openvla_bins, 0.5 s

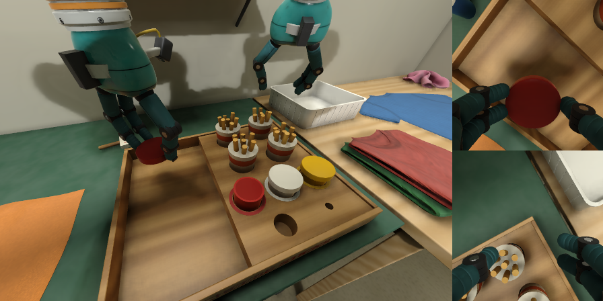R 122 -148 352, 3 50 87, 100 6 -7, 59, tips 0 -38 146, 12 38 147, -12 38 146. L -118 -12 253, 1 73 68, 86 35 -38, 50, tips 0 41 145, 12 -26 147, -12 -27 146. Base. Head -20 40. Camera 271, 0 -76 -64

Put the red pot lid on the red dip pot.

128 128 128 128 128 128 118 128 128 128 128 128 128 128 128 128 181 138 115 121 132 137 71 128 128 128 128 128 128 128 128 128 128 128 128 128 128
